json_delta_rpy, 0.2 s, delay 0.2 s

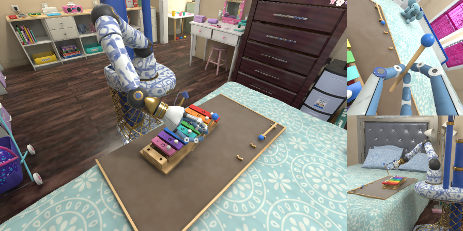R 629 -235 175, 80 42 -43, 56 -78 29, 14, tips 0 -7 145, 14 13 146, -14 13 147. Base. Camera 822 -617 597, -50 59 -64, 75 66 1

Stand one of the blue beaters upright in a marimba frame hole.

{"arm": {"position": {"x": -29.6, "y": -39.0, "z": -0.3}, "rotation": {"roll": 8.6, "pitch": -4.2, "yaw": -0.6}, "grip": 0.00, "thumb": {"thumb_x": 0.0, "thumb_y": -13.4, "thumb_z": 11.0}, "index": {"index_x": 1.2, "index_y": 4.5, "index_z": 2.6}, "middle": {"middle_x": -1.9, "middle_y": 4.8, "middle_z": 2.1}}}
